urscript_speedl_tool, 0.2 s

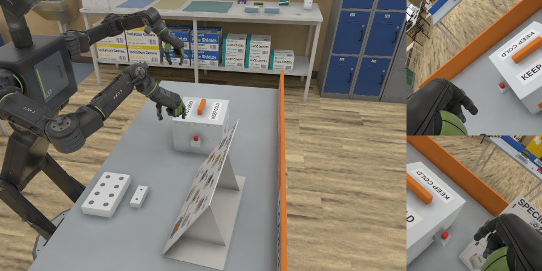R -125 627 1039, 2 99 13, 100 -2 4, 48, tips 15 4 125, 15 89 126, 7 44 74, -10 40 66, -22 39 59. L -136 570 1427, 0 100 0, -98 0 19, 19, tips 15 -23 124, 15 -70 126, 7 -43 74, -10 -40 66, -21 -39 60. Base. Camera 865, -1 57 82, 100 1 0

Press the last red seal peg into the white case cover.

halt
